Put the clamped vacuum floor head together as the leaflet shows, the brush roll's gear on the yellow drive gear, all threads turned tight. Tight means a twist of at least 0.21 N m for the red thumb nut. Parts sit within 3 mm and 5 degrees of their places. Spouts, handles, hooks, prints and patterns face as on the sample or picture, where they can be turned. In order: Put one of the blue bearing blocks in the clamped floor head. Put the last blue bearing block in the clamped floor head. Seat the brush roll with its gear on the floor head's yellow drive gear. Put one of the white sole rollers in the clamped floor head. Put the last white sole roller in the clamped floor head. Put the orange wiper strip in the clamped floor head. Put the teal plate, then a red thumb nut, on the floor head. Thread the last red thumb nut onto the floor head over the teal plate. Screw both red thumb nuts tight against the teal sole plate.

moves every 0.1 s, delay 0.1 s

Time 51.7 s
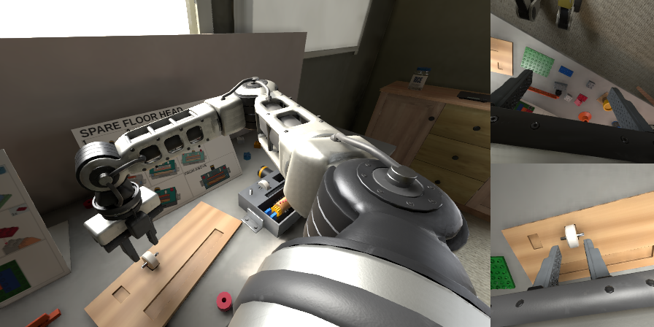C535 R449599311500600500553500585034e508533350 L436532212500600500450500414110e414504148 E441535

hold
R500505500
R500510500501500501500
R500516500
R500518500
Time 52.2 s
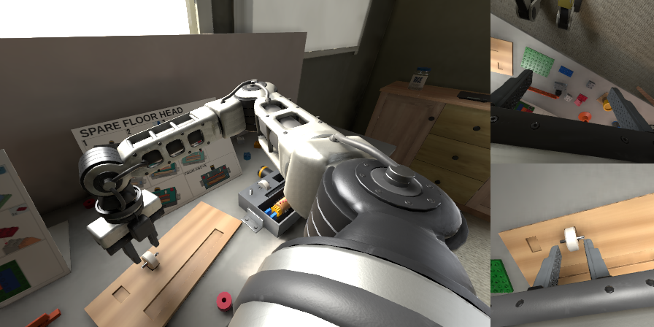C535 R449602311500600500553500585034e508534350 L436532212500600500450500414110e414504148 E441535

R500515500
R500509500
R500505500
hold
hold
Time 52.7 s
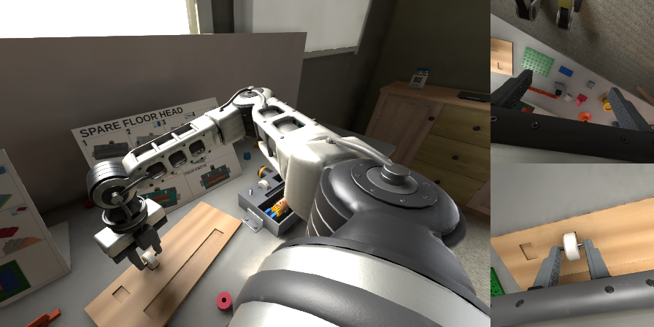C535 R449608311500600500553500585034e508537349 L436532212500600500450500414110e414504148 E441535

R500499500500500500479
hold
hold
R500500500
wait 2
R500490500
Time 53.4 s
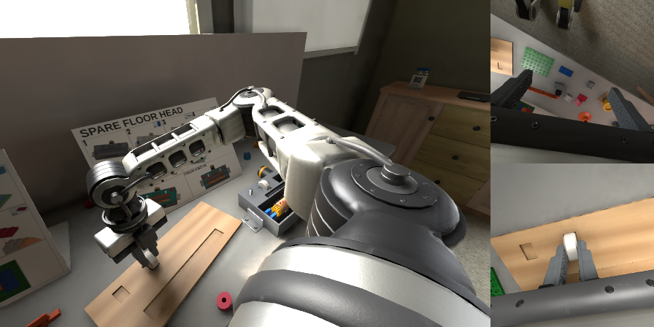C535 R449608311499600500553500585016e508537349 L436532212500600500450500414110e414504148 E441535

R500479500
R501468501
R504462503e509481502
R515462512500501499500
R526467522500502499500
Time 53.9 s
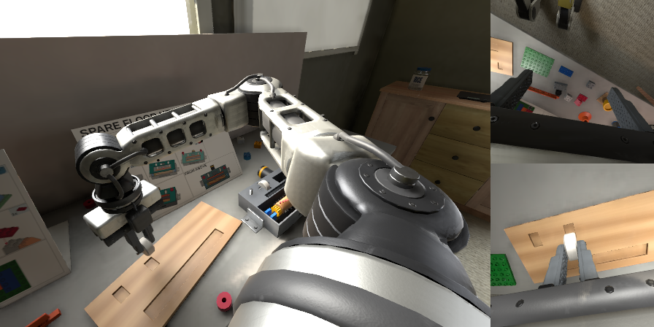C535 R450593312499600501553500585016e510532350 L436532212500600500450500414110e414504148 E441535

R536479530500503500500
R540489533500503500500
R541496534500503499500
R541499535500504499500
R542501535500504499500
